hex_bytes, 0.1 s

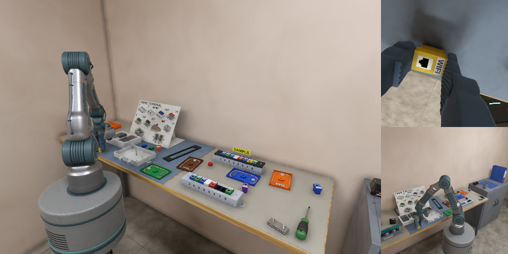R -577 567 1251, 0 100 1, 85 1 -53, 36. Base. Camera 597, 0 32 95, 100 0 0

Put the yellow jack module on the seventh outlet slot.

805803751800800800B2D800800800
